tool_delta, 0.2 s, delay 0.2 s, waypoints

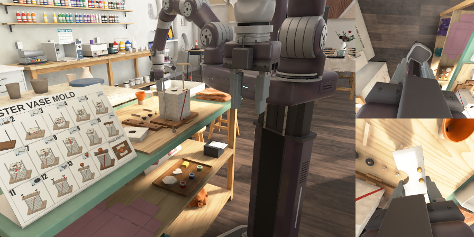R -114 335 1404, -1 100 1, -15 -1 99, 55. L 139 151 495, 1 100 1, -76 0 65, 42. Base. Camera 1307, -1 34 94, 100 3 0

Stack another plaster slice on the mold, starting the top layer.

R486460461501500476492 L500500500500500501499 B500500500
